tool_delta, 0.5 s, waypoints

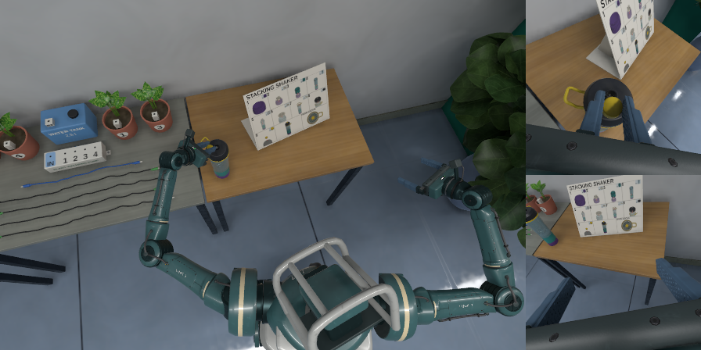R 545 975 417, -51 58 64, 78 0 63, 110. L -173 1087 556, 50 64 59, 77 -1 -64, 24. Base. Camera 2194, 3 93 38, 100 -3 0

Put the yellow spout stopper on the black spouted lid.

R500500500500500500500 L511499530500500500490 B500500500
